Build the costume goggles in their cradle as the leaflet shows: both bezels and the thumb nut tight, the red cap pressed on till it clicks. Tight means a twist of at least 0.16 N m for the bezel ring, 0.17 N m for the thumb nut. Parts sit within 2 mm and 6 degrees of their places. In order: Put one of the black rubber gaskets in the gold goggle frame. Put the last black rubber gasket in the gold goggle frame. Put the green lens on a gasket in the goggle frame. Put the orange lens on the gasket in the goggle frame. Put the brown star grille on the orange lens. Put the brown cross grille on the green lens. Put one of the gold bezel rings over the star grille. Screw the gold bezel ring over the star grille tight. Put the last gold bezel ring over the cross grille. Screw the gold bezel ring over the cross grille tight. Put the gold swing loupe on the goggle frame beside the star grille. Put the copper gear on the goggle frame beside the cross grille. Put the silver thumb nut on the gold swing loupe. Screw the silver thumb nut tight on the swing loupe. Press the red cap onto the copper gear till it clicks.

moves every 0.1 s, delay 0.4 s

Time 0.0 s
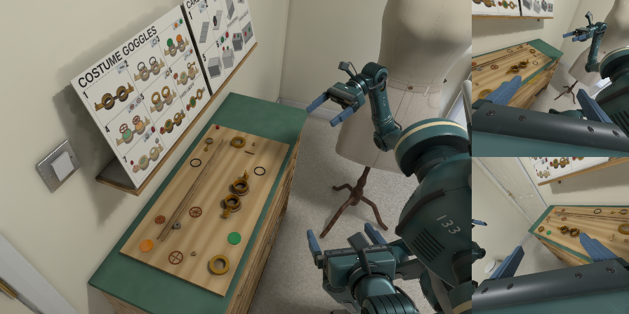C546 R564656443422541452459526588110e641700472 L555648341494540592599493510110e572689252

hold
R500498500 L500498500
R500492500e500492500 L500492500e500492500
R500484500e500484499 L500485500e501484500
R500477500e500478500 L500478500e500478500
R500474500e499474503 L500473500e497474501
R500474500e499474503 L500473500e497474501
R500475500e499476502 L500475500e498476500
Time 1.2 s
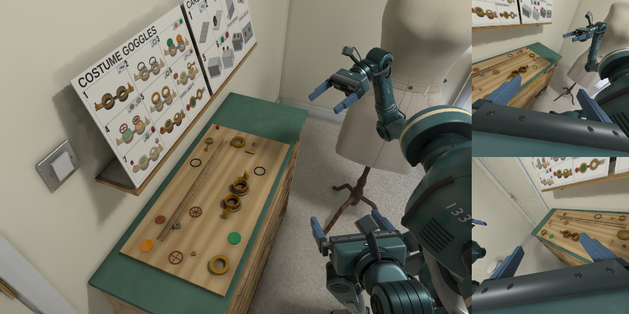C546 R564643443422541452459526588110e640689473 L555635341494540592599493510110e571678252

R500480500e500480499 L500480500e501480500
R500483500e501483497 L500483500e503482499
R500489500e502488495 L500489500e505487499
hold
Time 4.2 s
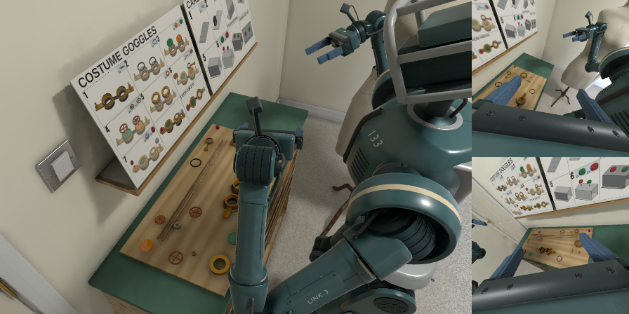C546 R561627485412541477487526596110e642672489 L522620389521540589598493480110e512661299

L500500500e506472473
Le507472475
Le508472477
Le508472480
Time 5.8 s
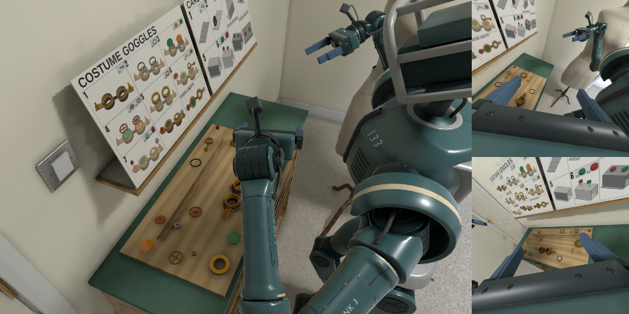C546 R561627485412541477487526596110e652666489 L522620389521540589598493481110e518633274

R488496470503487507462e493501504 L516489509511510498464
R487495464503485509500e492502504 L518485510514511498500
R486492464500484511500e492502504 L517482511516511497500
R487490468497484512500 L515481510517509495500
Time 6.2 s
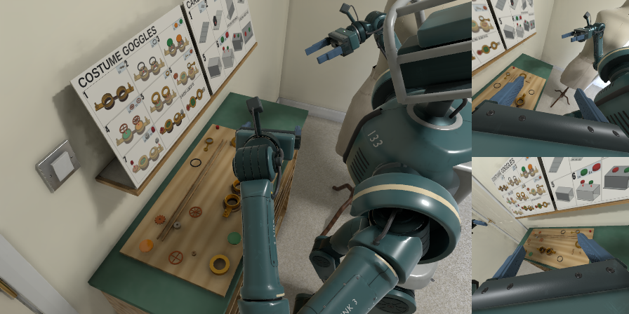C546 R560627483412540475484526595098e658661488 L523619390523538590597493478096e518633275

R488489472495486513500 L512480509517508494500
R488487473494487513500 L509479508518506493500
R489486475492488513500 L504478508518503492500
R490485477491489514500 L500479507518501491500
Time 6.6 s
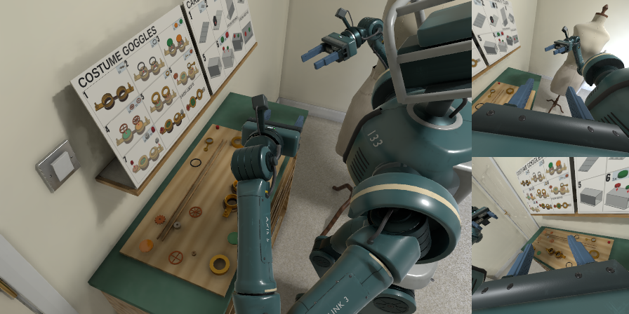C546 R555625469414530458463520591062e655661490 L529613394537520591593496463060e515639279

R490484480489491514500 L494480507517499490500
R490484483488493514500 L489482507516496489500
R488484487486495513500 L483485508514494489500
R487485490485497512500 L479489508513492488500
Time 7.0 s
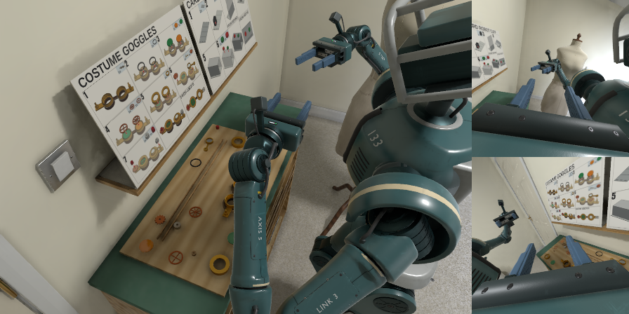C546 R550620458421510440442518580060e650664492 L533605398545494589589498454060e513650286

R485486495484500511500 L474494509511489487500
R483488499483503509500 L470499508508487487500
R481493504483506506500 L468504508505486488500
R478498507483508504500 L467509509503485488500
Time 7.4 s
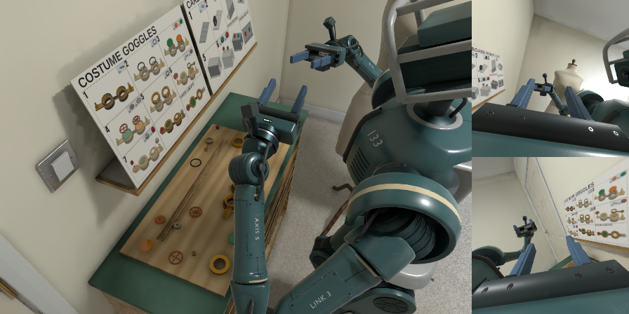C546 R546613450428484432430519569060e642670491 L529597401539467586590495458060e514661293

R475505510484510501500 L466515509501484488500
R472511511485512497500 L466520508499484488500
R471518511487513493500 L467524507496485489500
R471523509490513491500 L468529507494485489500
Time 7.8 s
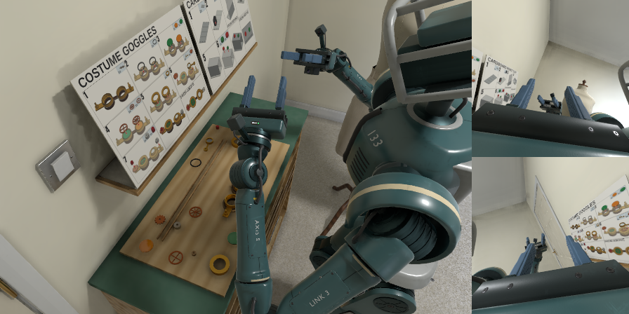C546 R538608449430459441430526566060e634679486 L517596404516451586595483473060e517667296

R472529507493513489500 L470532506492485490500
R474535506495513486500 L472536504491485491500
R477540506497512484500 L474538503489486491500
R480543503499511482500 L477542502488487491500
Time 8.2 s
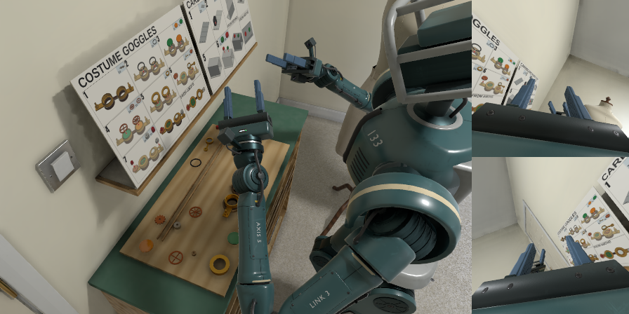C546 R527612453421451463442543569060e633678487 L503604407488452587594467494060e517663292

R483543499502509481500 L480543500486488492500
R486544497504507481500 L483545498485488492500
R490544495505506481500 L485545497485489493500
R494544493505505481500 L488546496484491493500
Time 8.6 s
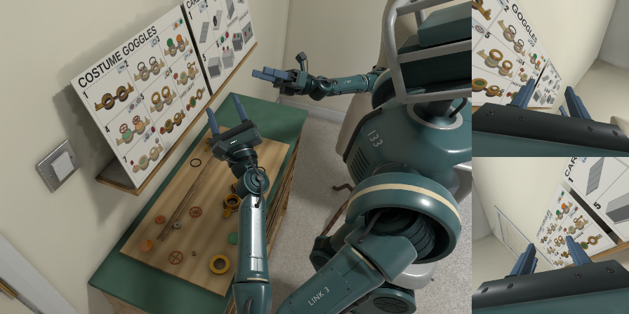C546 R516625455408465482463557574060e631659502 L491619409464466587587455519060e514654288

R497542492506503481500 L491546494484492493500
R500540492508502481500 L494546492483492493500
R502539492509501482500 L496547491482493493500
R505538492509500482500 L498545490482494493500
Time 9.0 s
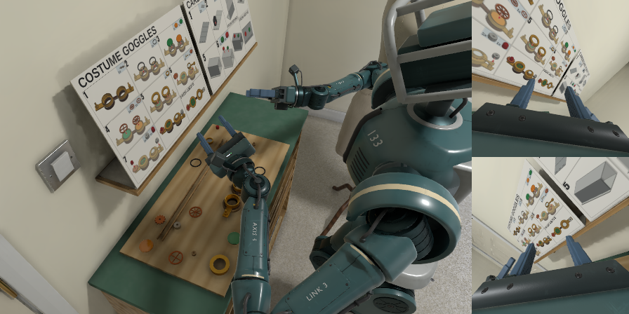C546 R510643454401491492488560579060e624655504 L483637408446488583577452542060e512650288

R507538494509499482500 L501545488482495493500
R508537496509499483500 L503544486482496494500
R507539502509500482500 L505544484481497494500
R507539508509501482500 L507542483482498494500
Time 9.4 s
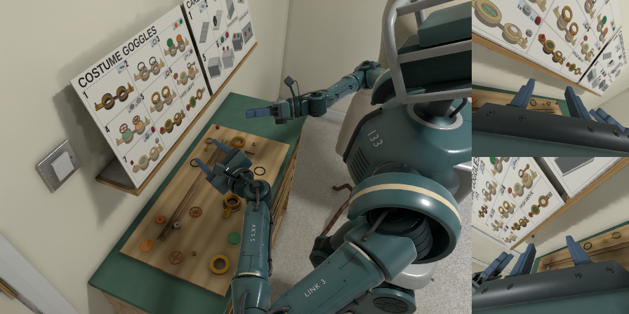C546 R509660451402517497506551586060e618655505 L480657405437514576566457562060e511648288

R508539511509502483500 L509541482482499493500
R510539511509501483500 L510540481481499493500
R512537511509500482500 L512538480481500494500
R513533512509500483500 L513535479482501494500
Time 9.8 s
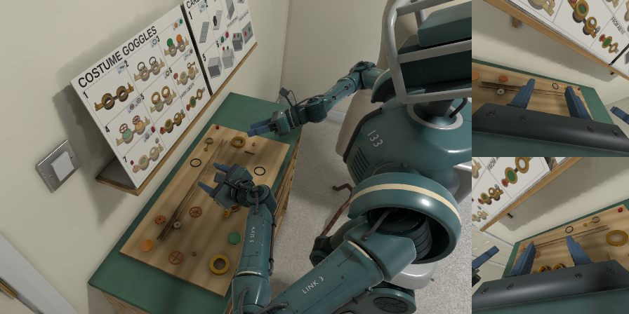C546 R512677450409542500517536592060e614655504 L481676399435538566558470575060e511648289

R514530511509500484500 L514531480483501494500
R512524510508500487500 L512525482485501495500
R509517507505500490500 L509518487489501496500
R507512505503500493500 L506512491493500497500
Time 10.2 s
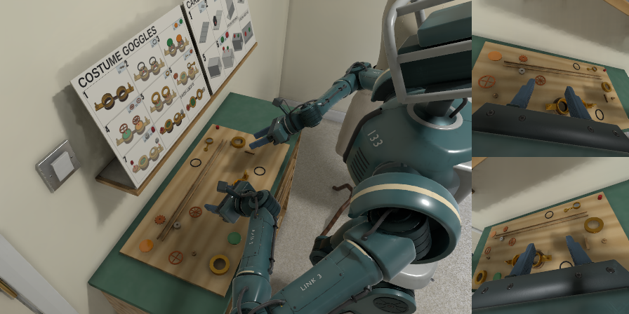C546 R516693455422562508525518595060e611656504 L485692392439560552555485582060e510647290

L503506496
hold
hold
R500500500
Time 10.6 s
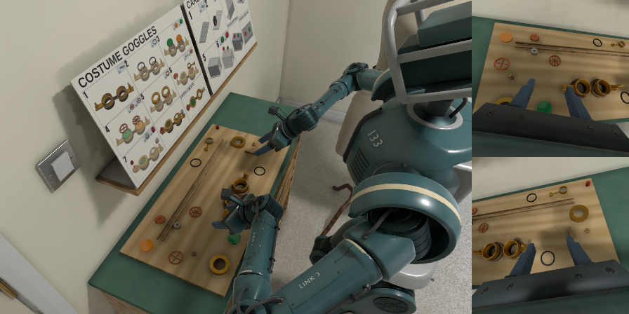C546 R520702458434573516526503596060e609656504 L490702385444573539556498583060e510647290

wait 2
R488502501500499500500
R474504501500498501500
R460507501500497502500 L500500500
R452508501501496502500
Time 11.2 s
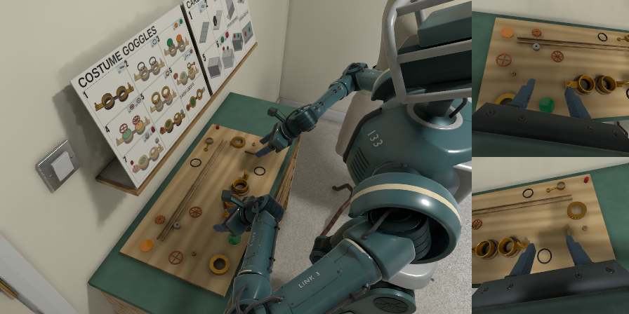C546 R522705459437576517526500596060e609656504 L491705383446576536556500583060e510648291

R447509502501495502500
R446509501500495502500
R446509501500495502500
R447509501500495503500
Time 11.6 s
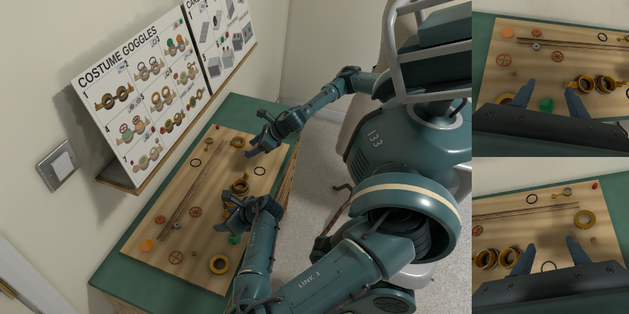C546 R510707460435575515523501597060e603658502 L491705383446576536556500583060e510648291

R448509502500495503500
R449509502501496503500
R453507501501496502500
R460506501500496502500
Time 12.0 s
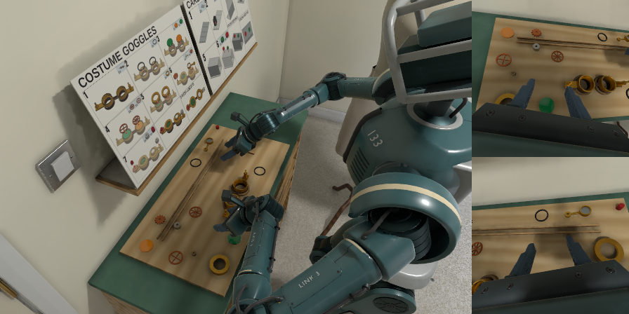C546 R487711460433573511516500599060e588661495 L491705383446576536556500583060e510648291

R471504501500497502500
R482504500
R491501500
hold
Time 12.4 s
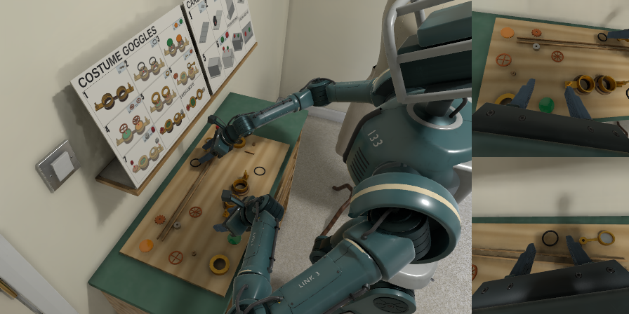C546 R466714460430571508510500599060e575661487 L491705383446576536556500583060e510648291

R500500500
hold
hold
hold
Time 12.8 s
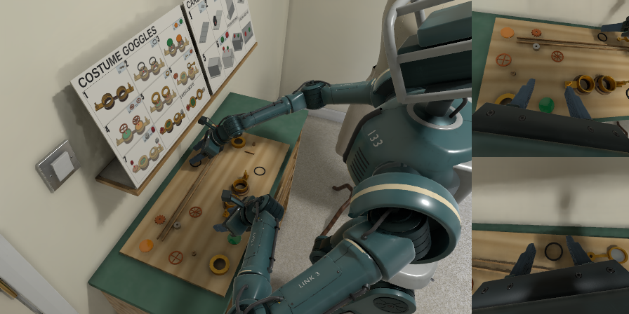C546 R460715461429570506509500600060e568661482 L491705383446576536556500583060e510648291

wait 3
R500508500500500500489
R500516500
R500518500
R500515500
R500512500
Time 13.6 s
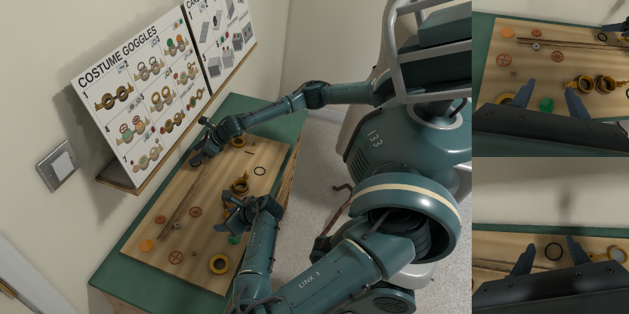C546 R460715461428570506509500600060e568661482 L491705383446576536556500583060e510648291

R500508500
R500503500
hold
hold
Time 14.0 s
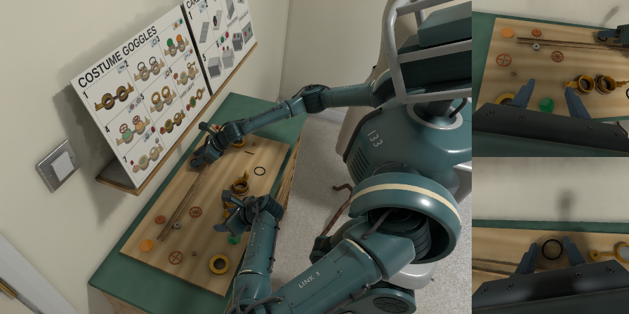C546 R460722461429570506509500600049e568663479 L491705383446576536556500583060e510648291

R500501501500500500500
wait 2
R500501500500500500497
R500501500500500500508
R500500500500500500497
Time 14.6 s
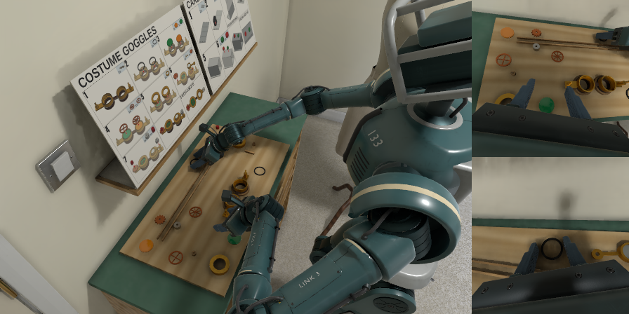C546 R460723461428569506509500600049e568664478 L491705383446576536556500583060e510648291

hold
hold
R500500500500500500497
hold
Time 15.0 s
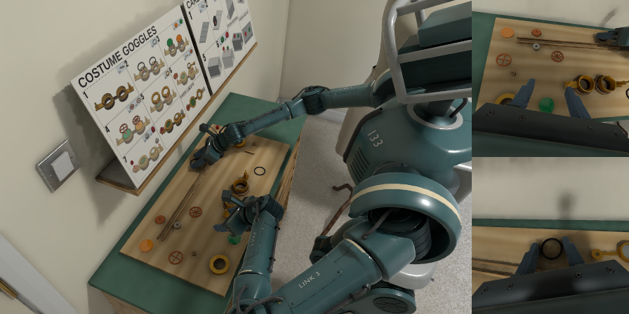C546 R460723461428569506509500600047e568664479 L491705383446576536556500583060e510648291

hold
hold
hold
hold
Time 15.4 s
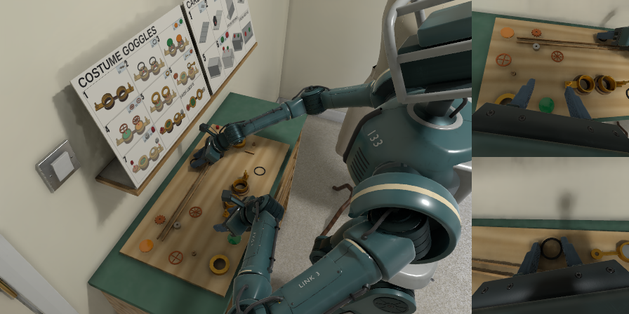C546 R460723461428569506509500600042e568664479 L491705383446576536556500583060e510648291

R500489499
R503478496500499500500
R512471485500497500500
R523475474500496499500
R530482465500495499500
R533490461500494499500
R534495459500493500500
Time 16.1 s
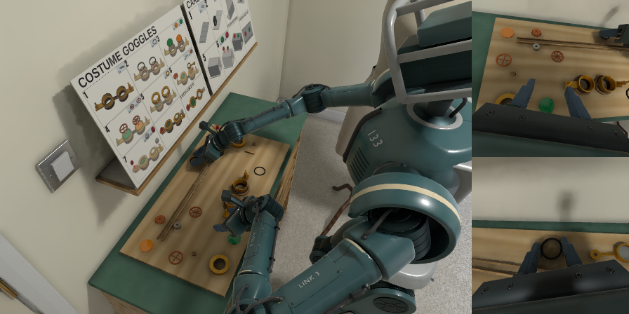C546 R460719460428569506508500600042e569663481 L491705383446576536556500583060e510648291

R534496459500493500500
R535498459500493500500
R535500459500494500500
R534502459500494500500
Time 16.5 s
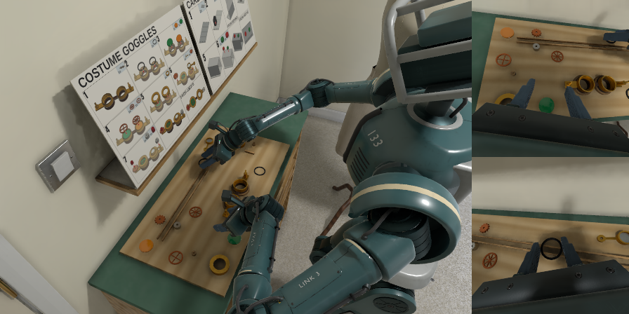C546 R472711447428570501501500600042e574662486 L491705383446576536556500583060e510648291

R533502460500494500500
R530505464500494500500
R524507472500495500500
R517509480500496500500
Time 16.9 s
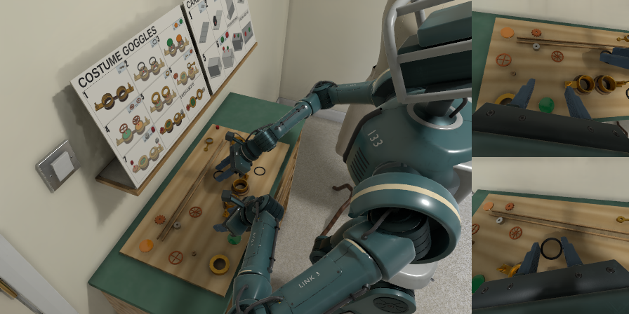C546 R487710430428570494492500600042e579665487 L491705383446576536556500583060e510648291

R510508487
R505505494
hold
hold
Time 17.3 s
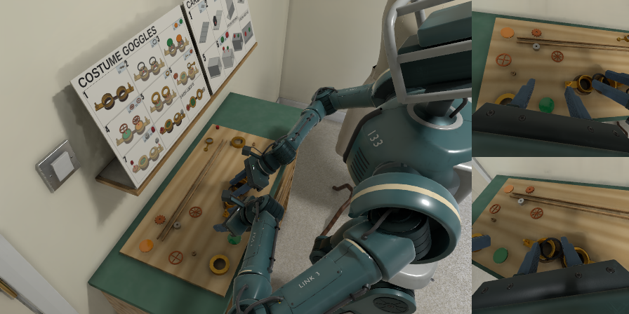C546 R499712416429569488484500599042e581670484 L491705383446576536556500583060e510648291

R500500500
hold
hold
R494502499
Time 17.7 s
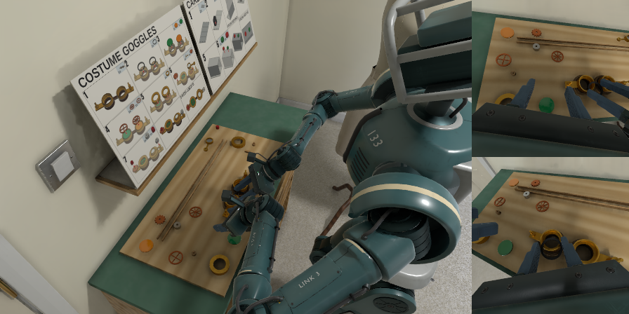C546 R502714412429569487482500598042e581672483 L491705383446576536556500583060e510648291

R488503499
R486504499
R488504499
R492505499
R496505499
hold
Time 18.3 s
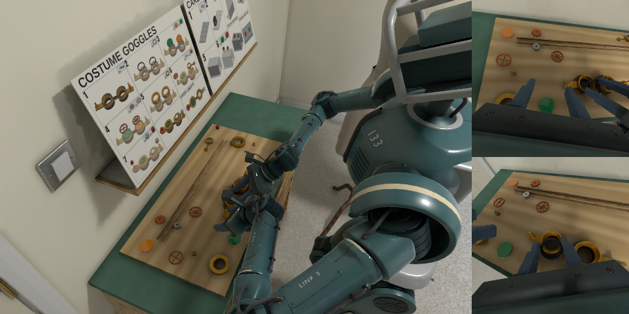C546 R500714412429569487482500598042e580672482 L491705383446576536556500583060e510648291

hold
hold
R500500500500500500505
hold
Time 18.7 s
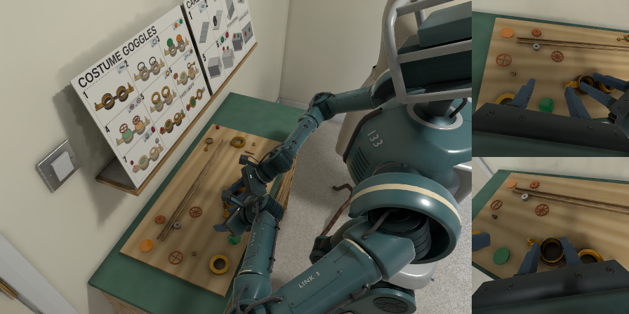C546 R496716412429569487482500598042e578672480 L491705383446576536556500583060e510648291

hold
hold
hold
hold
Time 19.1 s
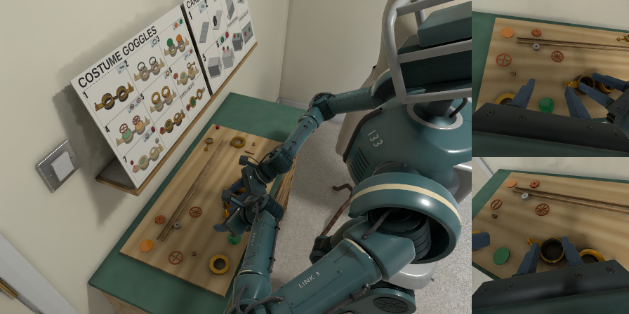C546 R496717411429569487482500598047e578672480 L491705383446576536556500583060e510648291

R501488502500500500513
R504476507500501499500
R514475522500506498500
R524483537500510497500
R530491547500512496500e532493526
R531498550500513496500
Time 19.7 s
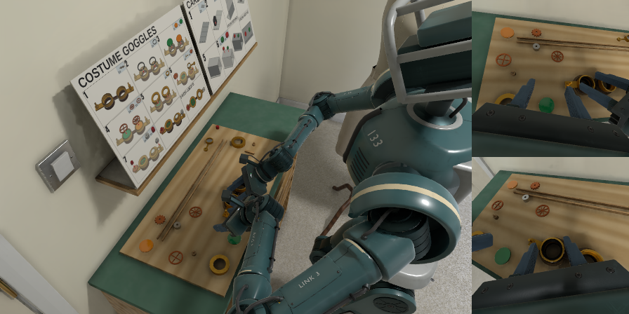C546 R497713412429569487482500598056e578671481 L491705383446576536556500583060e510648291

R531503551500514497500
R530505549501514498500
R526512541501511498500
R520518532500509499500
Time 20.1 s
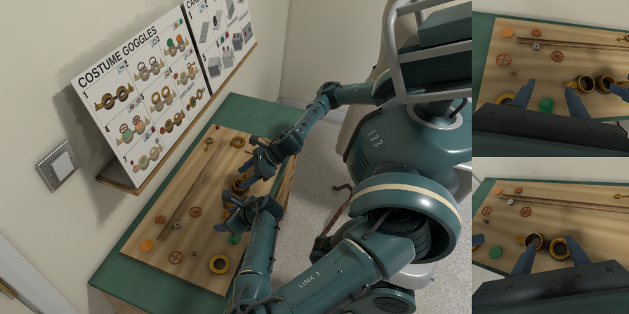C546 R506707428431573496496501600060e585667490 L491705383446576536556500583060e510648291

R514519522500506499500
R508515513
R503508505501501500500
R501503501500501500500
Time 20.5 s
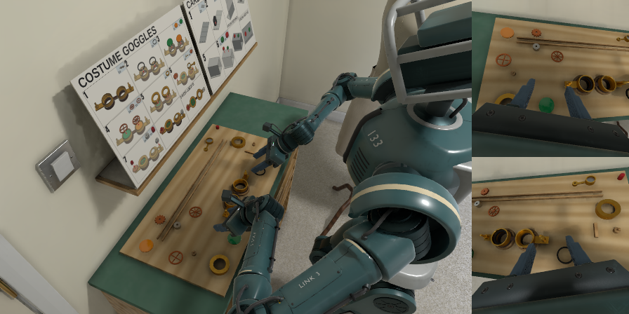C546 R518711446434575509513500599060e601663499 L491705383446576536556500583060e510648291

hold
hold
hold
R500508500500500500497
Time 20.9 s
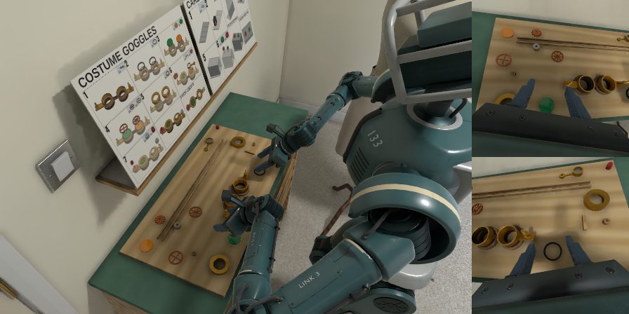C546 R521716451435575512518500598060e606663500 L491705383446576536556500583060e510648291

R500515499500500500496
R500518499
R500515500500500500497
R501512500
R501508500500500500497
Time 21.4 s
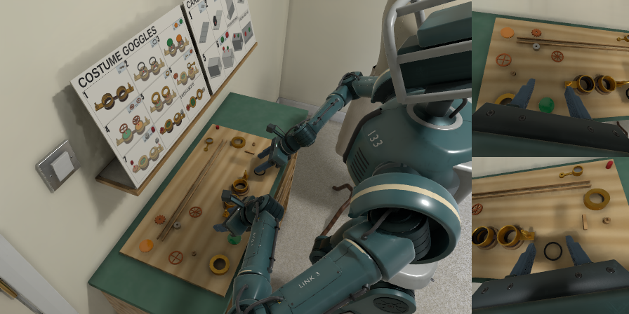C546 R521717451435575512518500598057e606663500 L491705383446576536556500583060e510648291

R500504499
hold
hold
hold
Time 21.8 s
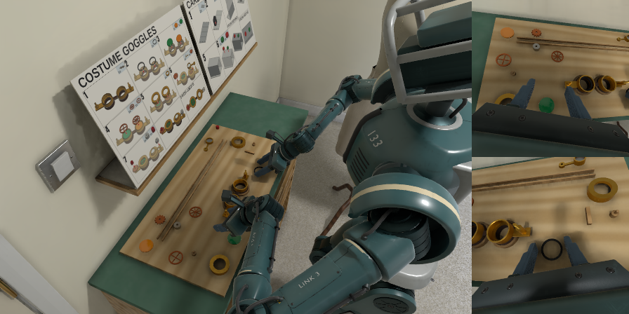C546 R521723451435575512518500598053e607666498 L491705383446576536556500583060e510648291

hold
R500501500500500499497
R500500500
R500500501501500499497
R500500501501500500500
R500500500500500500497
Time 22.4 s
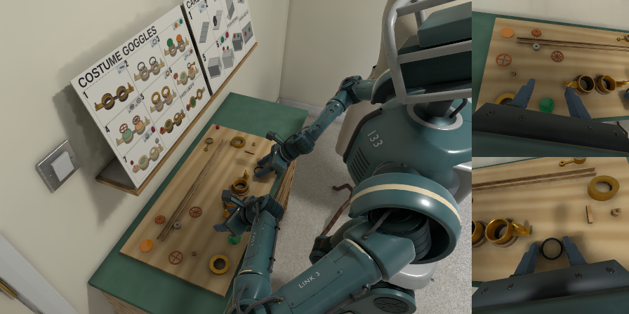C546 R521724451435575512518500598050e607666498 L491705383446576536556500583060e510648291

hold
hold
hold
hold
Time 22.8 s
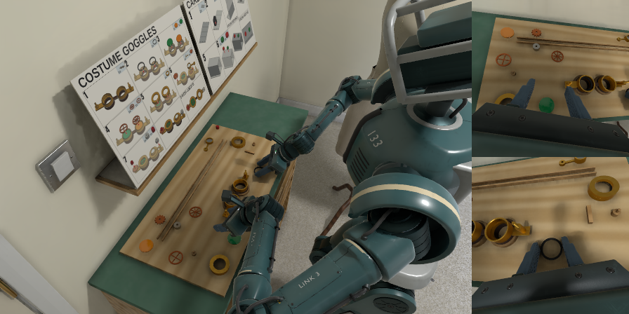C546 R521724451435575512518500598044e607666498 L491705383446576536556500583060e510648291

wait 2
R500487500
R500473500
R499458500
R497452496
R490457484
R483471470500499500500
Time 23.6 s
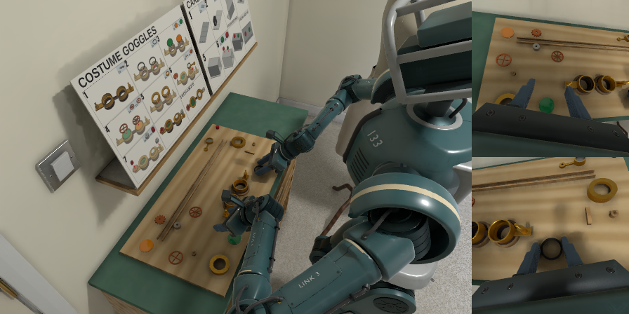C546 R521720451435575512518500598043e607666498 L491705383446576536556500583060e510648291

R478491460500498500500
R477509459500498500500
R482523467500498500500
R488530478
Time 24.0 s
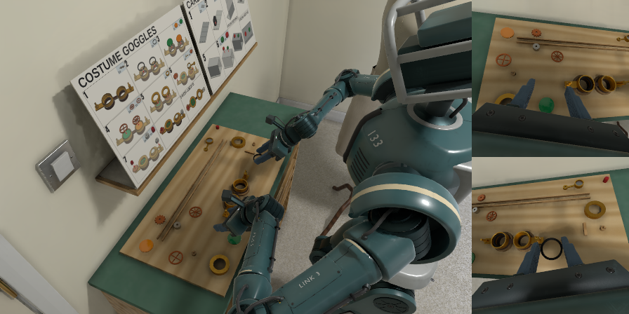C546 R518703446435575512518500598043e602661500 L491705383445576536556500583060e510648291

R493527487
R496519492
R498509496
R500504499500499500500
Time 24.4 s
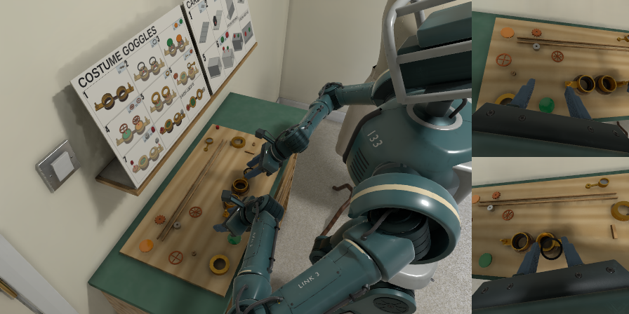C546 R510707432435575510515500599043e587668490 L491705383446576536556500583060e510648291

hold
hold
hold
R494501501
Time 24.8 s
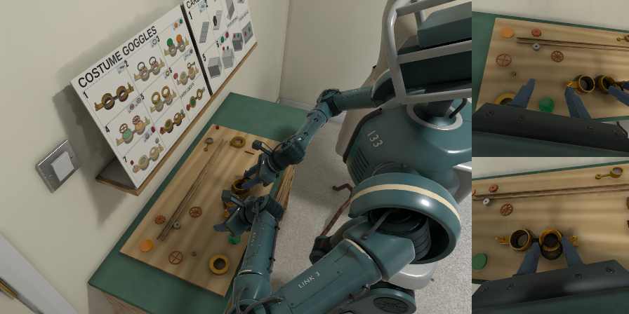C546 R508714428435575510515500599043e586672486 L491705383446576536556500583060e510648291

R489502502
R487503502
R489503501
R493504501
R496504501
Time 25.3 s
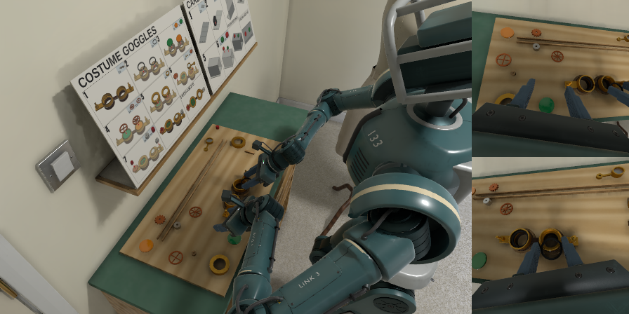C546 R508714429435575509514500599043e586672486 L491705383446576536556500583060e510648291

hold
hold
hold
R500500500500500500504
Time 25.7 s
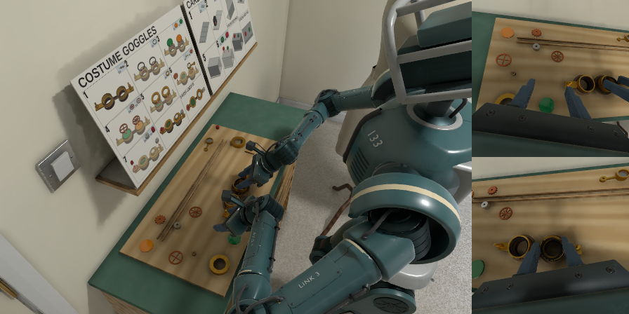C546 R503716429435575509514500599043e584672485 L491705383446576536556500583060e510648291

hold
hold
hold
hold
hold
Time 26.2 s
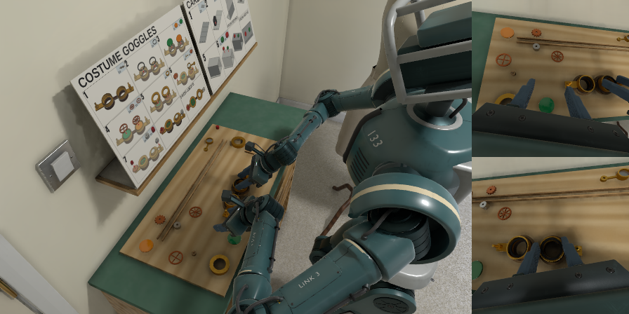C546 R503716429435575509514500599046e583672485 L491705383446576536556500583060e510648291

R501489501
R503479505500501500500
R511476520500504500500
R519482535500507499500 L501502500500501500500
R524489544499509499500 L505508499500503500500
R526496546500510500500 L509516498500504500500
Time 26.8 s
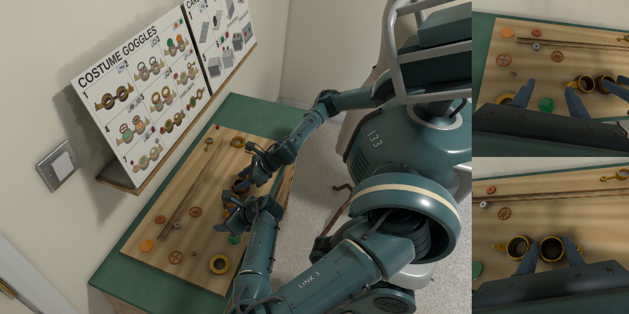C546 R503715430435575509514500599047e583671485 L491705383446576536556500583060e510648291

R527498547500510500500 L512522497500506500500
R526497547500509500500 L512523497500506500500
R526496547500509500500 L510518497500505500500
R525496545500509500500 L507512498500504500500
